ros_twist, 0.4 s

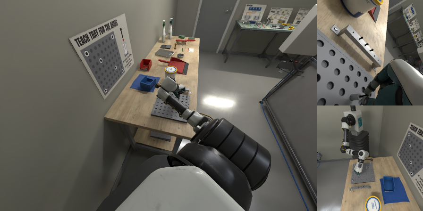R 360 -553 967, -30 -17 -94, 39 -92 4, 0, tips 15 37 125, 16 55 126, 6 44 70, -10 41 62, -21 39 56. Base. Head -43 50. Camera 48 -58 1542, 47 -43 -77, -68 -74 0

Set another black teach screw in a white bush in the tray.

twist: {linear: {x: 0.000, y: -0.002, z: -0.013}, angular: {x: 0.00, y: 0.00, z: 0.00}}
gripper: {position: 0.000}
thumb: {thumb_x: 0.000, thumb_y: 0.000, thumb_z: 0.000}
index: {index_x: 0.000, index_y: 0.000, index_z: 0.000}
middle: {middle_x: 0.000, middle_y: 0.000, middle_z: 0.000}
ring: {ring_x: 0.000, ring_y: 0.000, ring_z: 0.000}
little: {little_x: 0.000, little_y: 0.000, little_z: 0.000}
cmd_vel: {linear: {x: 0.000, y: 0.000}, angular: {z: 0.000}}
head: {pan: 0.00, tilt: 0.00}
